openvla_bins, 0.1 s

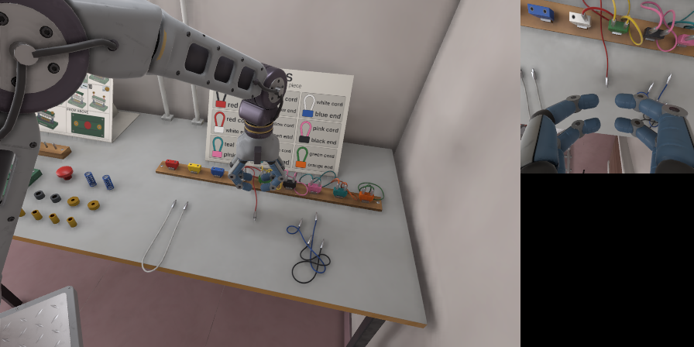R -9 28 712, -4 78 63, 100 4 1, 20, tips 18 -18 131, 18 18 130, -18 17 130, -18 -17 131. Camera 622, 3 -74 -67

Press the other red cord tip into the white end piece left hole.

128 132 135 129 131 128 40 128 128 128 128 128 128 128 128 128 128 128 128
